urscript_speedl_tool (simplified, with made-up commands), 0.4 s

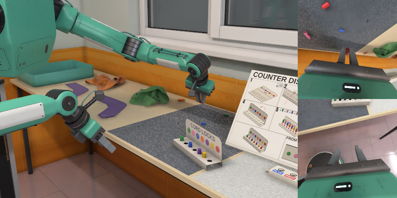R -139 439 966, 50 78 37, 59 0 -81, 49. L 211 436 1403, 13 83 54, -82 -21 53, 13. Camera 552, -1 29 96, 100 2 0

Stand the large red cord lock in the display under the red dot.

right: speedl(in_tool([0.000, 0.000, 0.000, 0.00, 0.00, 0.00]), a=5)
right: rq_move(140)
left: speedl(in_tool([0.059, -0.042, -0.117, 0.21, -0.20, 1.21]), a=5)
left: rq_move(233)
